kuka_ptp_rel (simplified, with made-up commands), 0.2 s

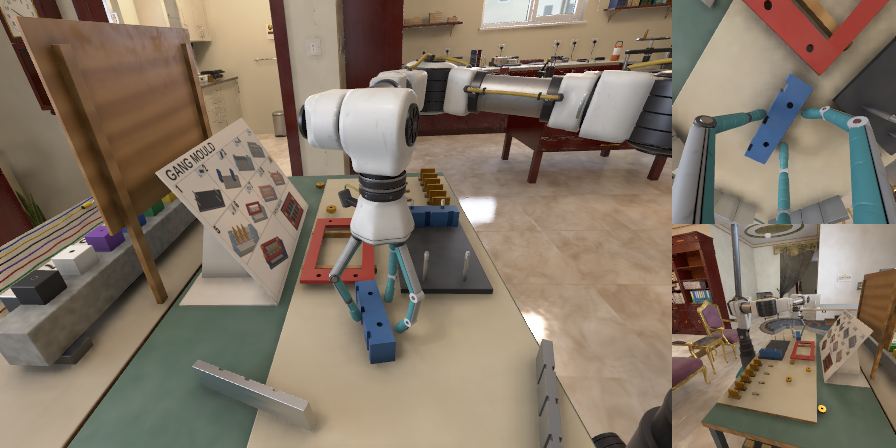R joints 104 48 -94 104 -86 90 57, 510 -158 42, 0 0 -100, -100 2 0, 61, tips 0 -37 200, 32 18 200, -32 18 200. Torso joints 255. Base. Camera 605 230 417, -8 -88 -47, -99 12 -6

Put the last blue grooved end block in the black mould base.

PTP_REL {A1 -0.04, A2 -0.17, A3 -0.08, A4 0.03, A5 -0.20, A6 0.02, A7 0.44}
GRIP(43.9)
SET_thumb({thumb_x 0.0, thumb_y 9.3, thumb_z 0.0})
SET_index({index_x -7.3, index_y -4.6, index_z 0.0})
SET_middle({middle_x 7.9, middle_y -4.6, middle_z 0.0})
